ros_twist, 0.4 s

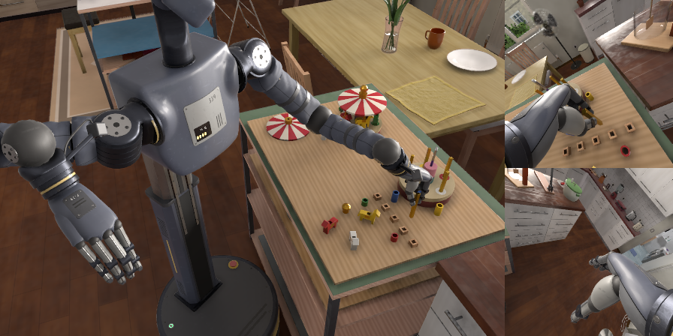R 304 -408 1329, 0 0 -100, 100 0 0, 96, tips 15 -12 123, 21 106 124, 4 106 125, -13 107 122, -28 104 102. L 582 356 989, 16 -8 -98, -47 -88 0, 0, tips 15 -36 124, 16 -56 126, 7 -44 66, -10 -41 59, -21 -40 54. Base. Camera 796 -569 1903, -51 54 -67, 76 65 -5

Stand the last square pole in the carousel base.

right_twist: {linear: {x: 0.000, y: 0.000, z: 0.000}, angular: {x: 0.00, y: 0.00, z: 0.00}}
right_gripper: {position: 0.096}
right_thumb: {thumb_x: 0.000, thumb_y: 0.000, thumb_z: 0.000}
right_index: {index_x: 0.000, index_y: 0.000, index_z: 0.000}
right_middle: {middle_x: 0.000, middle_y: 0.000, middle_z: 0.000}
right_ring: {ring_x: 0.000, ring_y: 0.000, ring_z: 0.000}
right_little: {little_x: 0.000, little_y: 0.000, little_z: 0.000}
left_twist: {linear: {x: -0.058, y: 0.202, z: 0.029}, angular: {x: 0.00, y: 0.01, z: 0.49}}
left_gripper: {position: 0.000}
left_thumb: {thumb_x: 0.000, thumb_y: 0.000, thumb_z: 0.000}
left_index: {index_x: 0.000, index_y: 0.000, index_z: 0.000}
left_middle: {middle_x: 0.000, middle_y: 0.000, middle_z: 0.000}
left_ring: {ring_x: 0.000, ring_y: 0.000, ring_z: 0.000}
left_little: {little_x: 0.000, little_y: 0.000, little_z: 0.000}
cmd_vel: {linear: {x: 0.000, y: 0.000}, angular: {z: 0.000}}
